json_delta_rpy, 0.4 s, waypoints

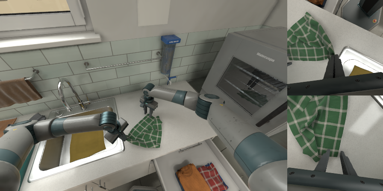R 657 -2 937, 0 0 -100, 60 80 0, 38. L 435 144 976, 12 -14 -98, -82 54 -18, 2. Base. Head 3 45. Camera 138 6 1668, 70 4 -71, 5 -100 0

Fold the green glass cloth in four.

{"right": {"position": {"x": -0.7, "y": -1.1, "z": -9.1}, "rotation": {"roll": 0.0, "pitch": -0.1, "yaw": -0.8}}, "left": {"position": {"x": 0.0, "y": 0.1, "z": 0.0}, "rotation": {"roll": -0.1, "pitch": -0.1, "yaw": 0.0}, "grip": 0.00}}
